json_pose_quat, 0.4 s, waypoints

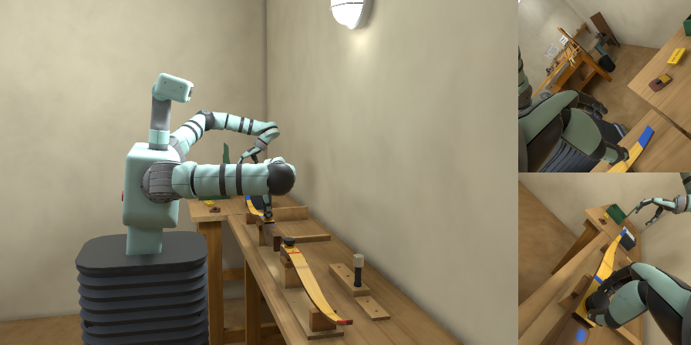R 409 56 139, -1 0 -100, 7 100 0, 26, tips 12 19 104, 18 58 105, 4 59 105. L 410 476 217, 1 0 -100, 100 -1 1, 58, tips 13 -4 105, 17 -74 105, 3 -75 106. Base. Camera 88 -1505 583, 18 97 -18, 98 -19 -1
{"right": {"position": [0.409, 0.056, 0.139], "rotation": [0.003, -0.033, -0.999, 0.000], "gripper": 0.026, "thumb": [0.012, 0.019, 0.104], "index": [0.018, 0.058, 0.105], "middle": [0.004, 0.059, 0.105]}, "left": {"position": [0.410, 0.476, 0.217], "rotation": [0.002, 0.712, 0.702, 0.004], "gripper": 0.058, "thumb": [0.013, -0.004, 0.105], "index": [0.017, -0.074, 0.105], "middle": [0.003, -0.075, 0.106]}, "base": [0.000, 0.000, 0.000]}

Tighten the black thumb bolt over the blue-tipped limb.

{"right": {"position": [0.409, 0.056, 0.138], "rotation": [0.003, -0.025, -1.000, 0.004], "gripper": 0.014}, "left": {"position": [0.409, 0.476, 0.218], "rotation": [0.002, 0.715, 0.700, 0.006]}, "base": [0.000, 0.001, 0.000]}
